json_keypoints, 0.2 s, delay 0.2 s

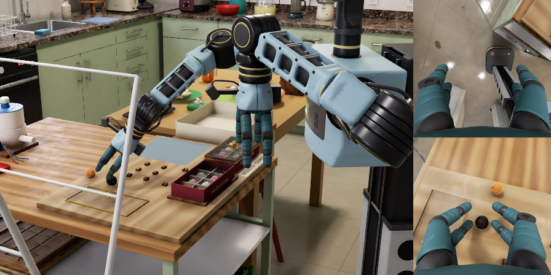R 643 -233 69, 55 -14 -82, -25 -97 0, 34, tips 18 -25 131, 19 25 132, -19 25 131, -19 -25 131. L 302 279 313, 0 0 -100, 0 -100 0, 112, tips 19 66 131, 19 -66 131, -19 -66 131, -19 66 131. Base. Camera 447 1339 708, -5 -94 -33, -100 5 0
{"right": {"points": [576.9, -215.6, 167.2, 650.3, -206.9, 68.9, 636.6, -259.0, 68.8], "thumb": [18.5, -25.2, 131.2], "index": [18.6, 24.8, 131.5], "middle": [-18.6, 24.9, 131.3], "ring": [-18.6, -25.3, 131.2]}, "left": {"points": [301.9, 279.5, 432.9, 301.7, 213.5, 313.0, 301.7, 345.2, 312.8], "thumb": [18.6, 66.1, 131.0], "index": [18.6, -66.1, 131.0], "middle": [-18.6, -66.1, 131.0], "ring": [-18.6, 66.1, 131.0]}, "base": [0.0, 0.0, 0.000]}

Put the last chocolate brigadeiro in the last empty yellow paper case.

{"right": {"points": [577.1, -214.4, 144.9, 650.6, -205.8, 46.7, 637.0, -257.7, 46.7], "middle": [-18.6, 25.6, 131.7], "ring": [-18.6, -25.3, 131.1]}, "left": {"points": [302.0, 279.5, 432.9, 301.9, 213.5, 313.0, 301.8, 345.2, 312.8]}}
